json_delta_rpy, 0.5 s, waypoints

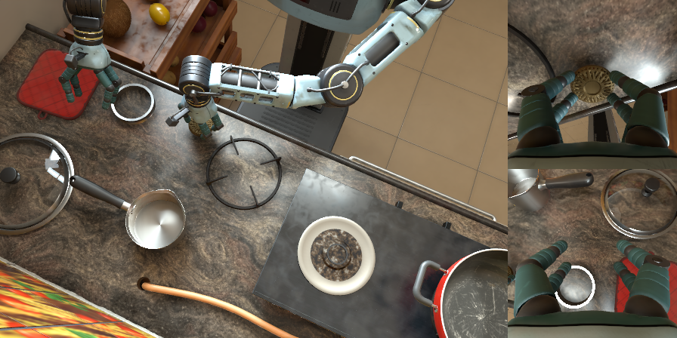R 535 -386 141, 61 14 -78, 21 -98 0, 66, tips 18 -42 131, 19 41 131, -19 41 131, -19 -41 131. L 446 -152 42, 3 -2 -100, -41 -91 1, 46, tips 19 31 131, 19 -31 131, -19 -30 131, -19 31 131. Camera 832 128 1041, -31 -10 -94, -41 91 4

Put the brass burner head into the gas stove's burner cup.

{"right": {"position": {"x": 0.1, "y": 0.6, "z": 0.3}, "rotation": {"roll": -0.1, "pitch": 0.0, "yaw": 0.0}, "thumb": {"thumb_x": 0.5, "thumb_y": -0.7, "thumb_z": -0.1}, "index": {"index_x": 0.0, "index_y": -0.3, "index_z": 0.0}, "middle": {"middle_x": 0.0, "middle_y": -0.2, "middle_z": 0.0}, "ring": {"ring_x": 0.0, "ring_y": 0.2, "ring_z": 0.0}}, "left": {"position": {"x": 58.3, "y": 145.3, "z": 78.5}, "rotation": {"roll": -16.2, "pitch": -26.3, "yaw": 9.6}, "grip": 0.28, "thumb": {"thumb_x": -0.6, "thumb_y": -13.3, "thumb_z": -3.3}, "index": {"index_x": 0.0, "index_y": 20.9, "index_z": -5.6}, "middle": {"middle_x": 0.0, "middle_y": 19.4, "middle_z": -5.4}, "ring": {"ring_x": 0.0, "ring_y": -20.6, "ring_z": -5.4}}}
